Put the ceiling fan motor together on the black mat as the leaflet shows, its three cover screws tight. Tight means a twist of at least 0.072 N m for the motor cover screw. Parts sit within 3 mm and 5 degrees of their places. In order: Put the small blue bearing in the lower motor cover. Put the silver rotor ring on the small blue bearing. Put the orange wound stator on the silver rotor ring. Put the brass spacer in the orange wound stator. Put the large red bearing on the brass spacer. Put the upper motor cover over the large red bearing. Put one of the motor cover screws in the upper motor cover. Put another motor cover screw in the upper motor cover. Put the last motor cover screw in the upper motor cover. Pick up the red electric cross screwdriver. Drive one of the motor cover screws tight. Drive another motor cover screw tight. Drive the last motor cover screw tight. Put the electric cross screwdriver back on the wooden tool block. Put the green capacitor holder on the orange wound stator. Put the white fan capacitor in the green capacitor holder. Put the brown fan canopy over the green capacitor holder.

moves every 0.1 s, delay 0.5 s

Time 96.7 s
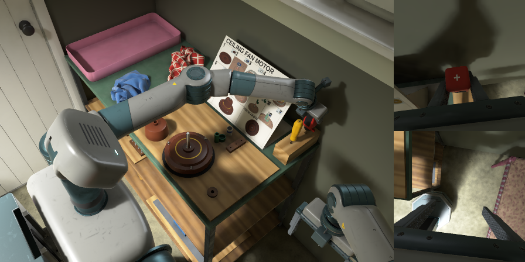C550 R574712325500600500562500422128e567622243 L613733462545582536562500421042e497674443

L460447493500487500500
L446459490500483500500
L437471489500481500500
L431483489500480501500
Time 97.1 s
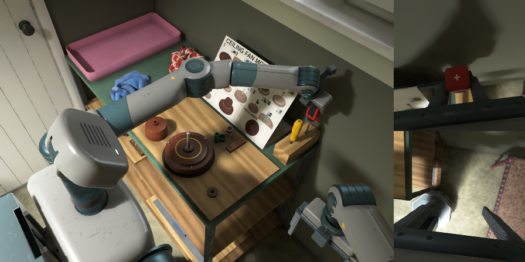C550 R574712325500600500562500422128e567622243 L612717462545582536562500422042e496665443

L429492490500480501500e473491523
L428499491499480501500
L427505492499481501500
L427509494499481501500
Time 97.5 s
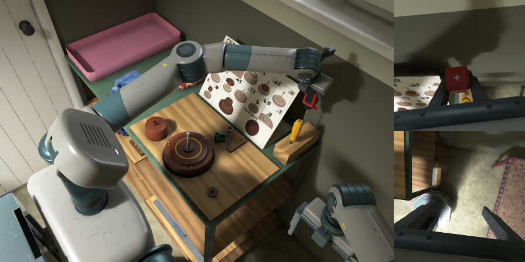C550 R574712325500600500562500422128e567622243 L602699460541582541572500430042e490653447

L427512496500481501500e472489518
L428514498500481501500e471480514
L428516500500482501500e469474511
L428519502499482501500e469474509
